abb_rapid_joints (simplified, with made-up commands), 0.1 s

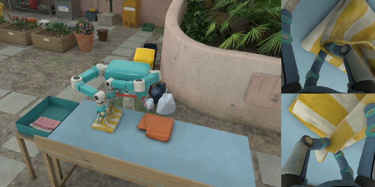R joints 87 43 -74 92 92 -85 -17, 508 -132 907, 0 5 -100, 11 99 5, 2, tips 0 -3 119, 76 0 122, 0 12 121, -75 0 122. L joints 107 6 -81 97 98 -80 15, 287 -113 911, 0 4 -100, 11 99 4, 0, tips 0 6 124, 76 0 122, 0 -8 125, -83 0 119. Torso joints 391. Base. Camera 1890 381 2095, -83 -12 -54, -17 98 5
T_ROB_R: MoveAbsJ [87.0,43.2,-74.3,92.2,92.4,-84.9,-17.0], v10, fine, tool0;
T_ROB_R: g_MoveTo 2.1;
T_ROB_R: Set_thumb [0.0,-3.2,118.9];
T_ROB_R: Set_index [75.6,0.0,121.6];
T_ROB_R: Set_middle [0.0,12.2,121.3];
T_ROB_R: Set_ring [-75.1,0.0,121.9];
T_ROB_L: MoveAbsJ [107.0,6.1,-80.8,97.0,98.4,-80.2,14.9], v10, fine, tool0;
T_ROB_L: g_MoveTo 0.3;
T_ROB_L: Set_thumb [0.0,5.6,124.5];
T_ROB_L: Set_index [76.0,0.0,122.0];
T_ROB_L: Set_middle [0.0,-8.1,124.6];
T_ROB_L: Set_ring [-82.6,0.0,119.1];
Set_torso [391.5];
Set_base [0.0,0.0,0.0];

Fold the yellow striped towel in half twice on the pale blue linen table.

T_ROB_R: MoveAbsJ [87.5,41.1,-74.3,89.9,92.5,-85.2,-18.7], v100, fine, tool0;
T_ROB_R: g_MoveTo 0.0;
T_ROB_R: Set_thumb [0.0,10.9,109.0];
T_ROB_R: Set_index [76.0,0.0,121.6];
T_ROB_R: Set_middle [0.0,-14.3,101.8];
T_ROB_R: Set_ring [-75.9,0.0,121.7];
T_ROB_L: MoveAbsJ [106.7,7.3,-81.0,97.8,98.5,-80.2,15.7], v50, fine, tool0;
T_ROB_L: g_MoveTo 0.0;
T_ROB_L: Set_thumb [0.0,-20.4,104.5];
T_ROB_L: Set_middle [0.0,27.7,94.2];
T_ROB_L: Set_ring [-84.9,0.0,117.2];
Set_base [1.2,1.3,-1.7];
